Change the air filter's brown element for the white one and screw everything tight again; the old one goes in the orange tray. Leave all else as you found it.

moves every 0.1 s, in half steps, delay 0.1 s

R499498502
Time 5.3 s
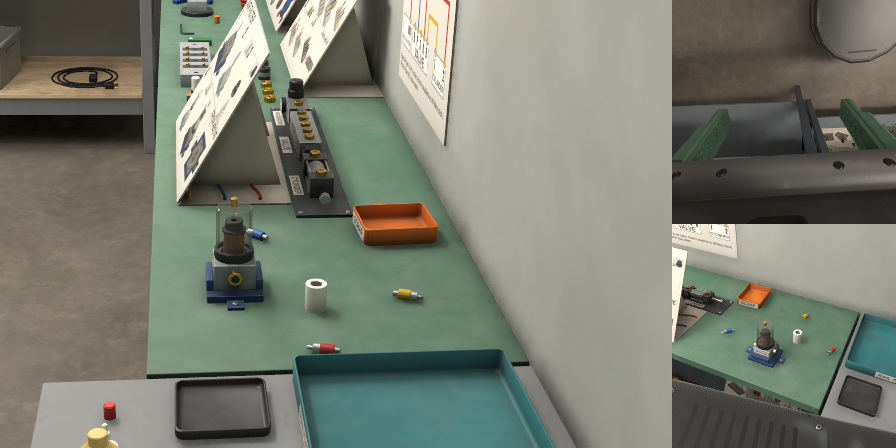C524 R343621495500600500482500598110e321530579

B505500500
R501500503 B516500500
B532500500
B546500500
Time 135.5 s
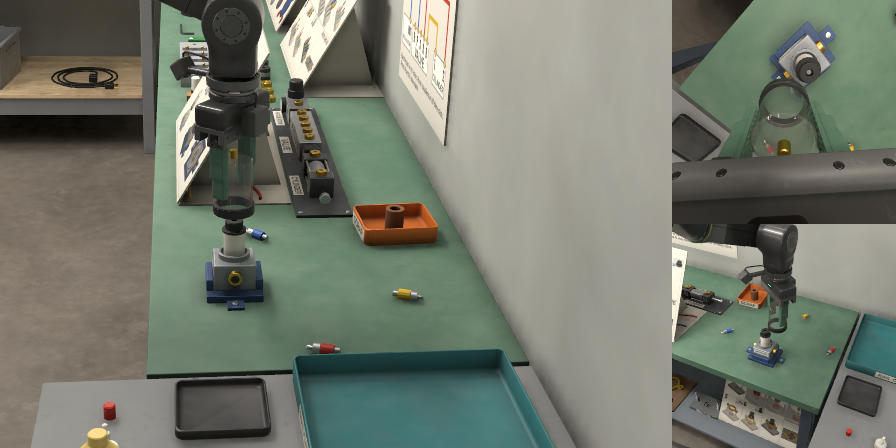C524 R469642597500600499545500589050e391535611

R497530529500464500500
R498520510500478500500
R499506502
R498498499
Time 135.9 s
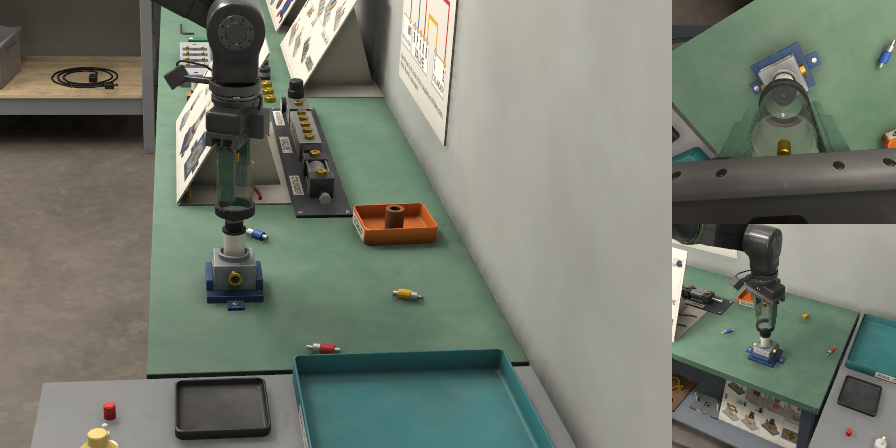C524 R469647605500600500522500598050e393536614

hold
R496502500
R496520500
R496538499
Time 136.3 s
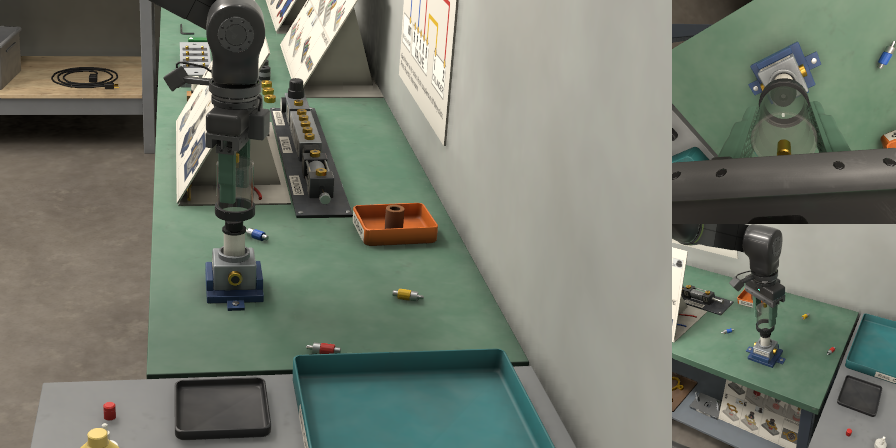C524 R469647605500600500521500598050e393536614

R496552499
R498552499
R497540501
R497526501501502498500
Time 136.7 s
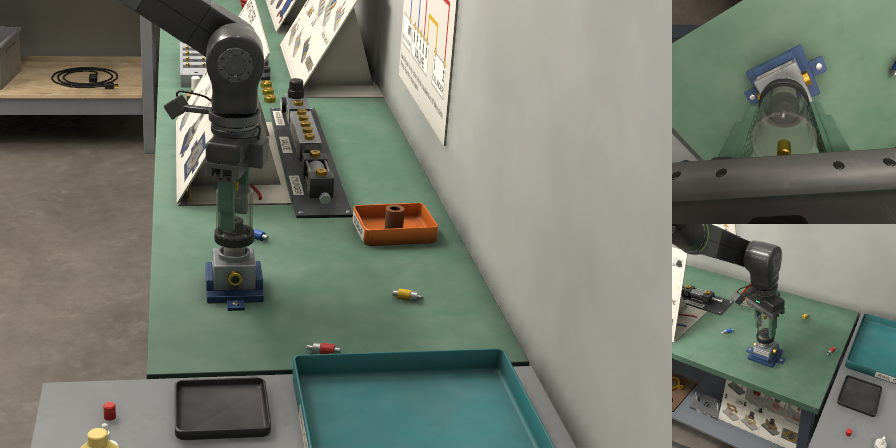C524 R469658605499600500521500598050e398539615

R497516501501516498500
R498512499500536500500
R498508499500564500500
R497502501500588500500
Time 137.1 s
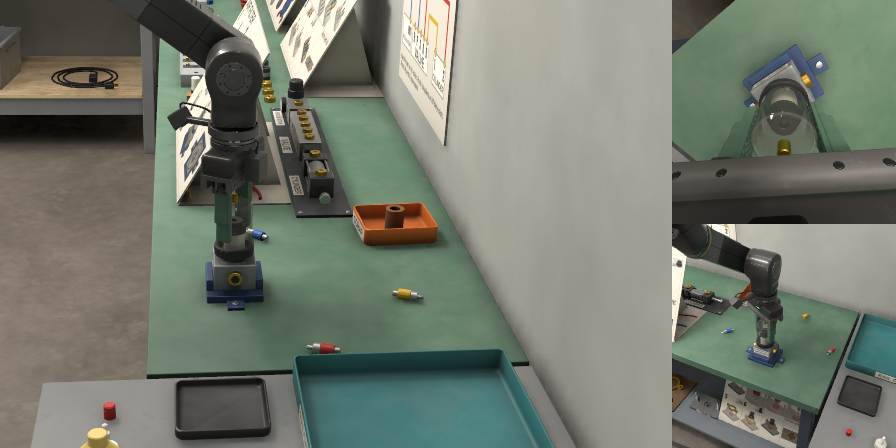C524 R468662605500600500540500592050e401540615

R499502502500598500500
R497502501500602500500
R498502499500602500500
R498502499500602500500
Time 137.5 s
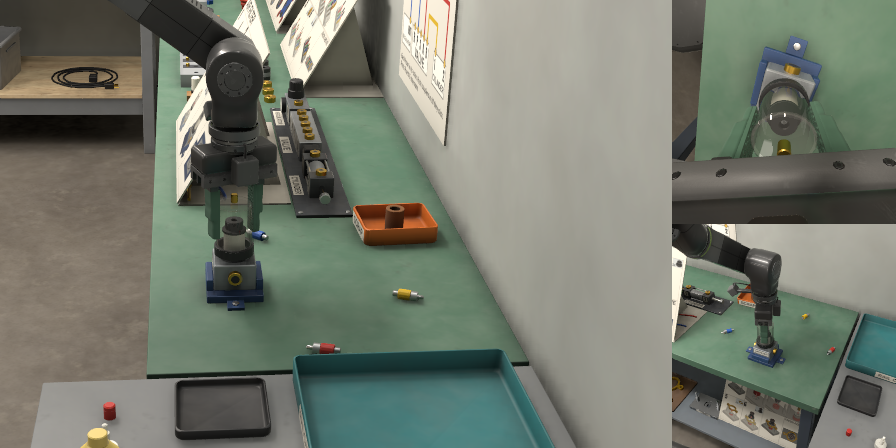C524 R469662605500600500591500542050e401540615

R498502499500602500500
R498502499500602500500
R498502499500602500500
R498502499500602500500
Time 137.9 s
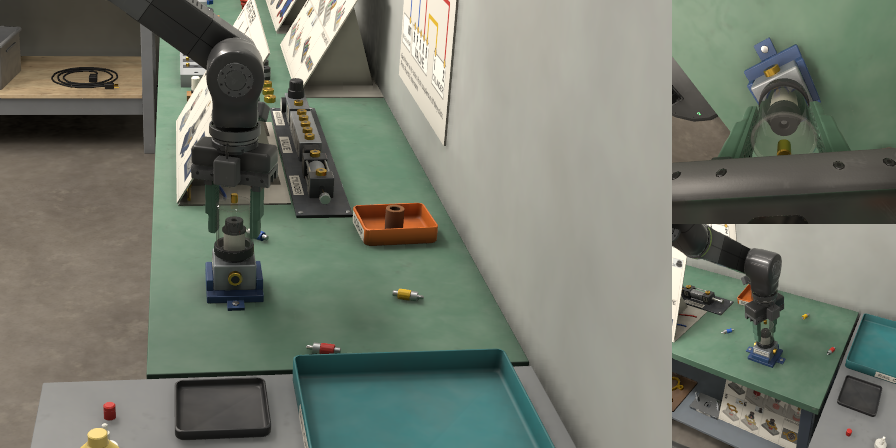C524 R469662605500600500595500469050e401540615

R498502499500604500500
R498502499500596500500
R498502499500560500500
R498502499500522500500
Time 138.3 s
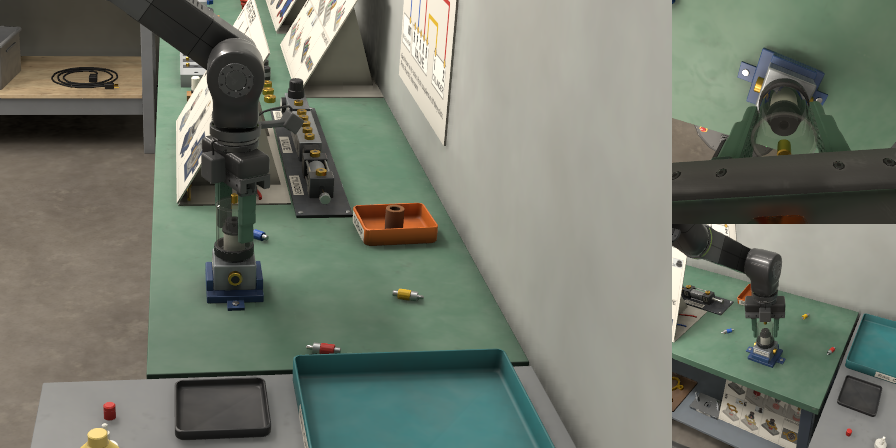C524 R469662605500600500552500415050e402540615

hold
hold
R497502501500500500511
hold
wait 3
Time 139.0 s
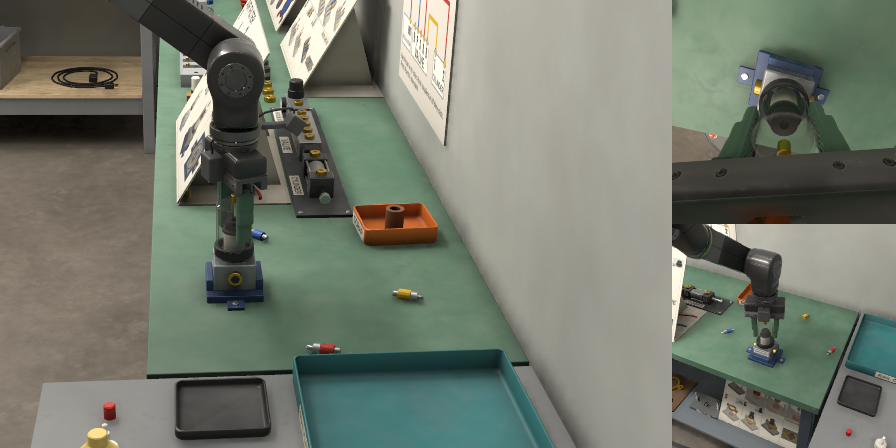C524 R469662605500600500548500413050e402540615

hold
R496498499500476500500
R496498499500434500500
R498498499500402500500
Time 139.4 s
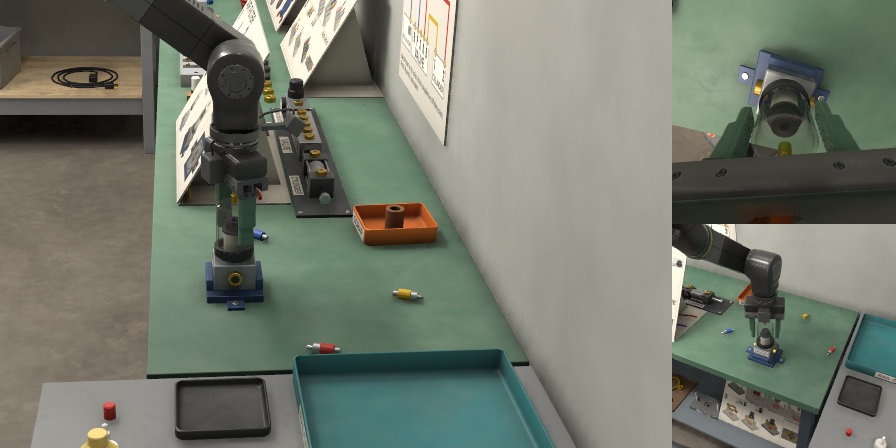C524 R469663605500600500554500416061e402541615

R498498499500392500500
R497498501500392500500
R497498501500392500500
R498498499500392500500
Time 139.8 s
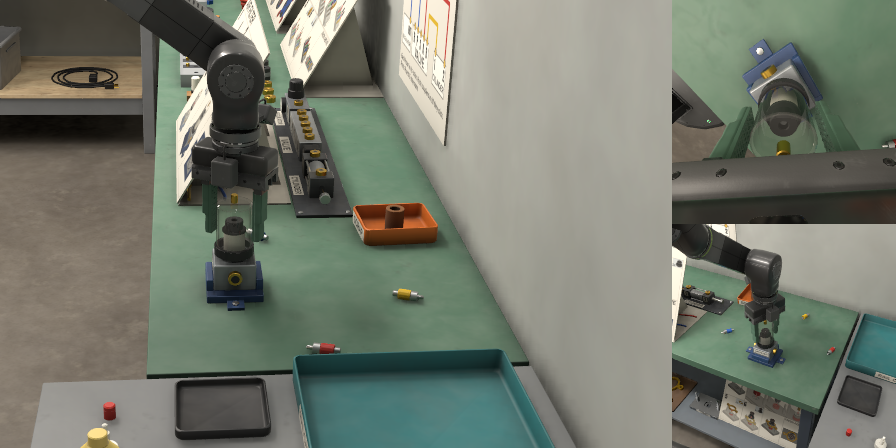C524 R469662605500600500597500476061e402541615

R498498499500392500500
R498498499500392500500
R497498501500392500500
R497498501500392500500
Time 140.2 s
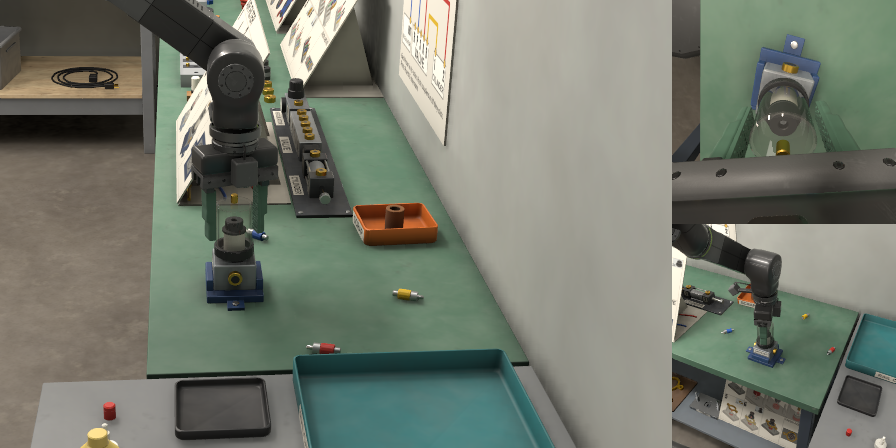C524 R469662605500600500584500554061e402541615

R497498501500390500500
R496498499500390500500
R496498499500392500500
R498498499500392500500
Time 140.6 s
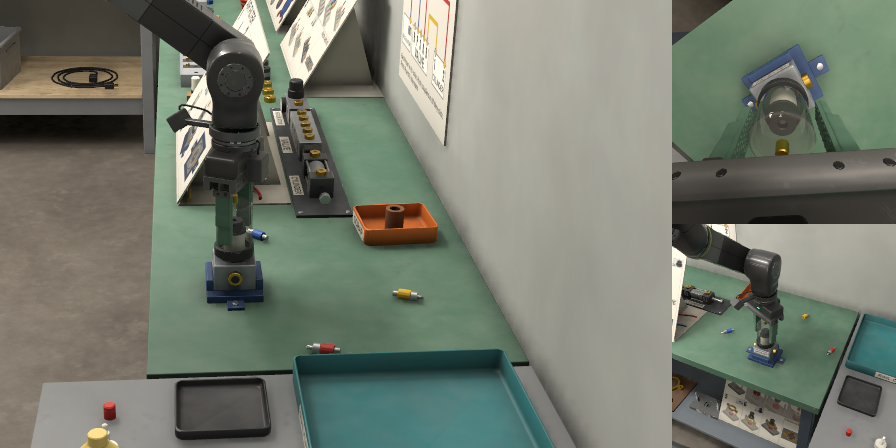C524 R469662605500600500519500598061e401540615

R497498501500392500500
R497500501500392500500
R498498499500392500500
R498498499500392500500
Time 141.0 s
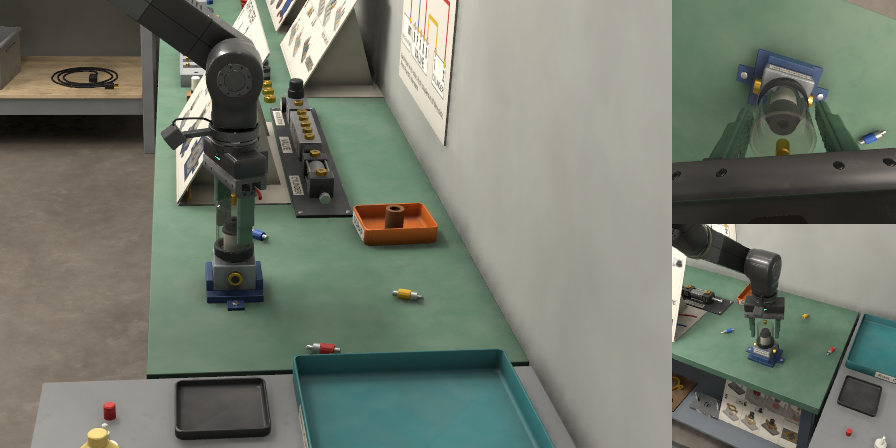C524 R469662605500600500434500575061e402540615

R498498499500392500500
R497498501500392500500
R497498501500392500500
R498498499500392500500
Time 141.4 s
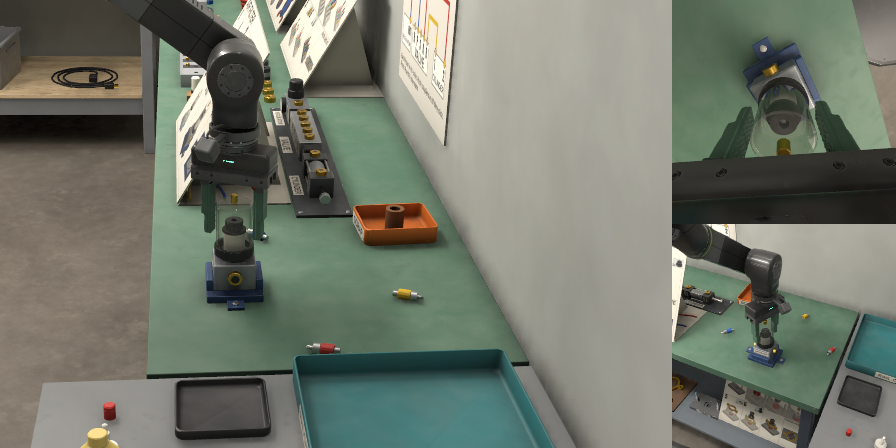C524 R469662605499600500400499505061e402540615

R498498499500392500500
R498500499501392498500
R497498501501390498500
R498498499500390500500
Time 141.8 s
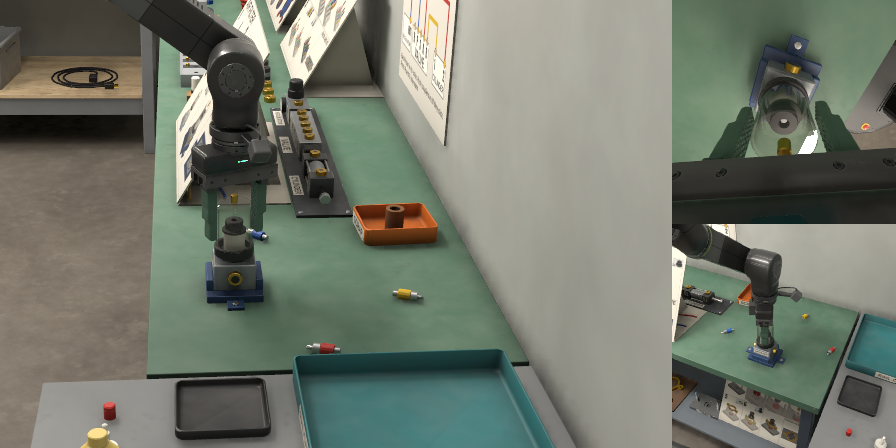C524 R469662605500600500421500439061e402540615

R498498499500392500500
R498500499500416500500
R496498500500458500500
hold
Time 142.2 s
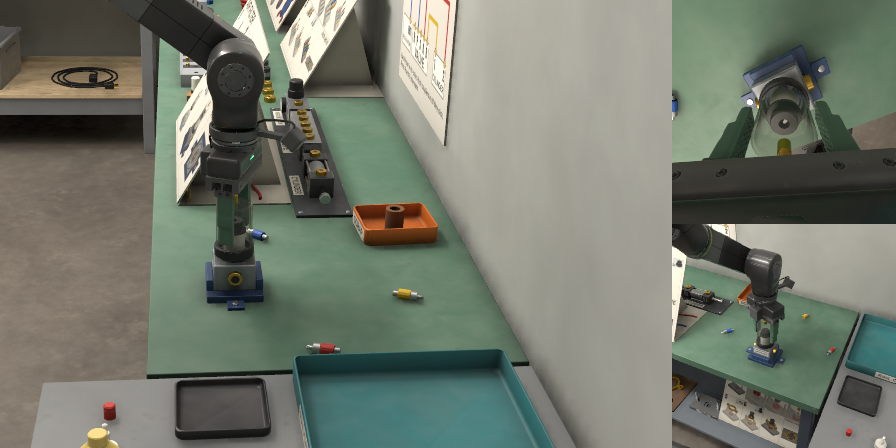C524 R469662605500600500484500401061e402540615

hold
hold
R498498499501502498460
R498498499501500498460
R498500499500500500460
